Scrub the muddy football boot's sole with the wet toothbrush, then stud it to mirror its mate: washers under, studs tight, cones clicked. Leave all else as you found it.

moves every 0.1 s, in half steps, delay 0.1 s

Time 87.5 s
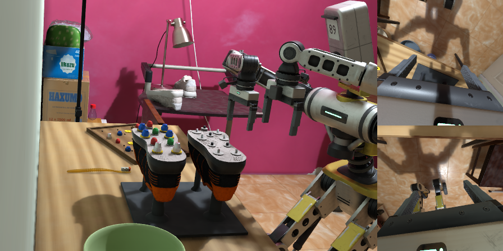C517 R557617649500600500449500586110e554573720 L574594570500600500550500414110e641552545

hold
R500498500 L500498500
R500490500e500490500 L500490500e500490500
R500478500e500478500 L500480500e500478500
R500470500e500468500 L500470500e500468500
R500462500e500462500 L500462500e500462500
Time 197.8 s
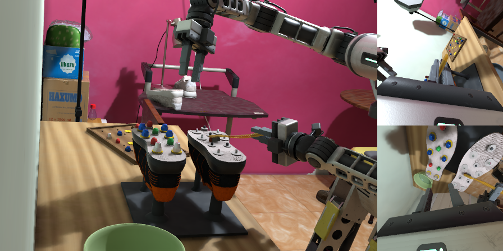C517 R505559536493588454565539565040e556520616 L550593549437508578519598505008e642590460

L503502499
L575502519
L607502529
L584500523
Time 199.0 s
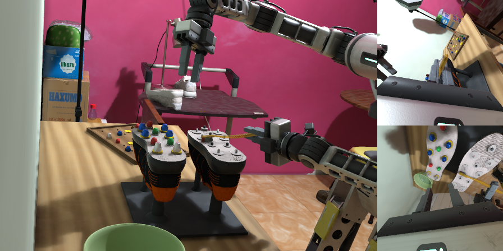C517 R505559536493588454565539565040e556520616 L551593549437508577519598505008e638589459

L569500521
L529500508
L506500502
hold
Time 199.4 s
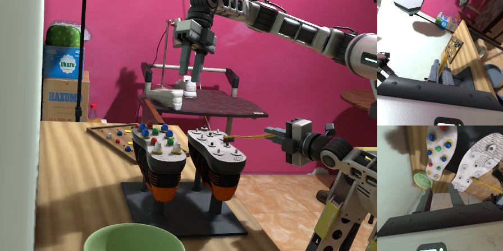C517 R506559536493588454565539565040e556520616 L563593552437508577519598505007e650593461

hold
L480502496501502498500
L453502488502504496500
L432502481500504496500e429464478
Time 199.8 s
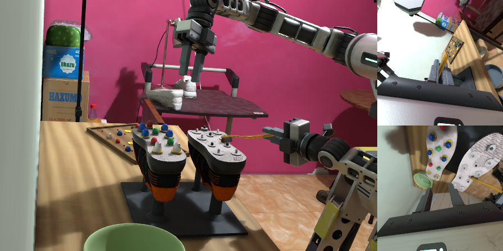C517 R506559536493588454565539565040e556520616 L560593552438508578519598505008e649592460

L415502474e447496512
L412502473501500498500e462520533
L477500492e492506509
L557502514e523480471
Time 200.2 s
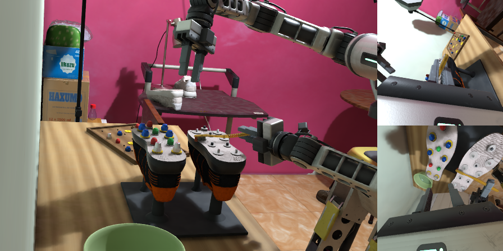C517 R505559536493588454565539565040e556521616 L543593547439508579520598505008e636590462

L598504525e547482468
L599502528e571516498
L540500513502502496500e531512505
L458500491e468492499
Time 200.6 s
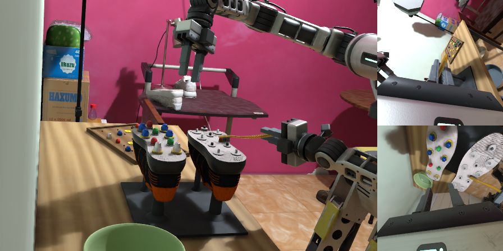C517 R506559536493588454565539565040e556520616 L561593552439508579519598505008e646590458

L406502475e441494511
L395502470
L453500484
L538502508
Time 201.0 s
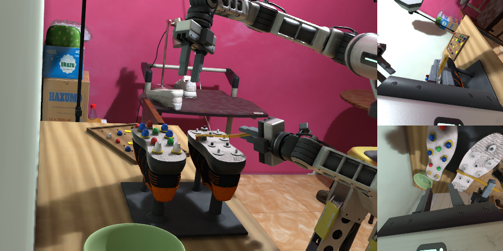C517 R505559536493588454565539565040e556520616 L544593547440508579519598505008e637591462

L594502525e548488469
L609502530e574512491
L554500517e538508499
L466500492e468486493
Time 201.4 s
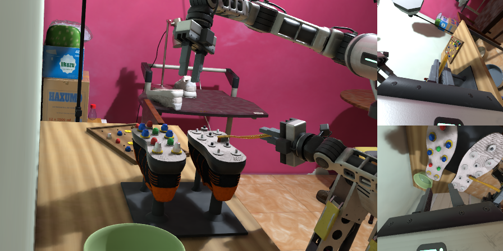C517 R506559536493588454565539565040e556521616 L561593552439508579519598505008e646591459

L408502475e441494509
L393502469e446514533
L453500484
L538502508
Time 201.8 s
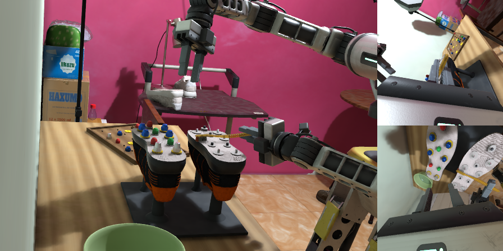C517 R505559536493588454565539565040e556520616 L544593547440508579520598505008e637591462

L592504525
L607502529
L554498517
L470500494e473492497
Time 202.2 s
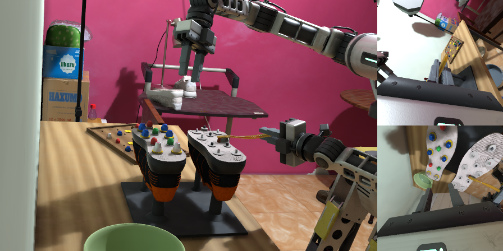C517 R506559536493588454565539565040e556520616 L561593552439508579519598505008e645590458

L412502477e442494508
L395502470
L444500482
L530500506
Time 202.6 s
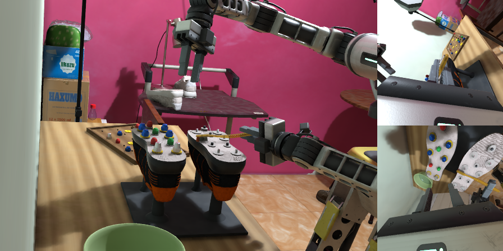C517 R505559536493588454565539565040e556520616 L544593547440508579520598505008e637591462

L590502524e546486470
L609502530e574510491
L561500520
L473500493e478494499
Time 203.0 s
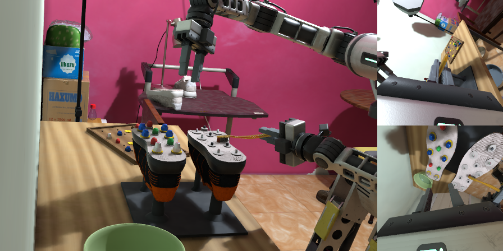C517 R506559536493588454565539565040e556520616 L561593552439508579519598505008e645591459

L413502475e442494508
L395502470
L444500482
L527500507
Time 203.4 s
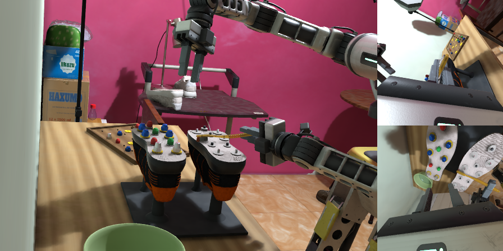C517 R505559536493588454565539565040e556520616 L544593547440508579520598505008e638591462

L586502524
L602502527
L577500523
L536500511
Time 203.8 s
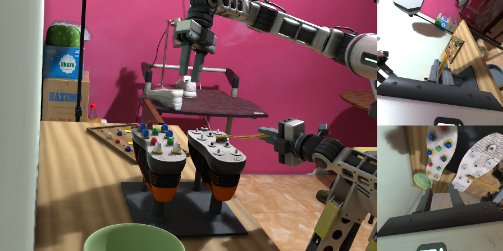C517 R506559536493588454565539565040e556520616 L560593551439508579519598505008e644590458

hold
hold
hold
hold
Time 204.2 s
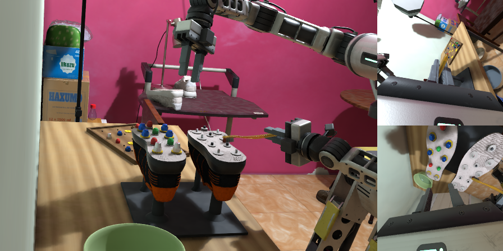C517 R505559536493588454565539565040e556520616 L563593552439508579519598505007e648591459

L502476501
L500454504
L498466530499500502500
L495488557500502504500
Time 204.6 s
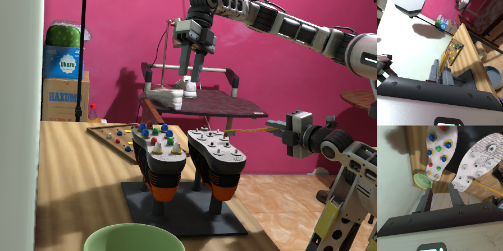C517 R506559536493588454565539565040e556520616 L563587553439509579520598505007e649593461

L494498569500502504500
L496504566
L499520539
L502534512
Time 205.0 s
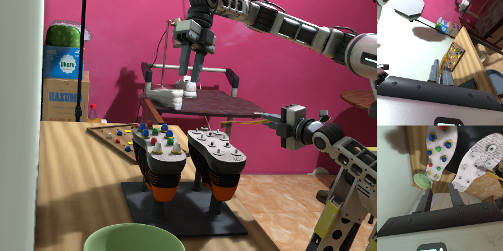C517 R505559536493588454565539565040e556520616 L562587568440507580518598505007e646603476

L500534500
L494524498
L471512492
L455508487
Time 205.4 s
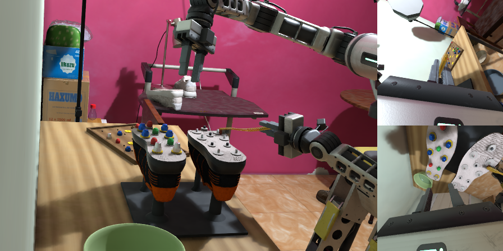C517 R506559536493588454565539565040e556520616 L561593568440507580517599504007e646603475

L496504498
L541504511
L512502503501500498500
L465502491
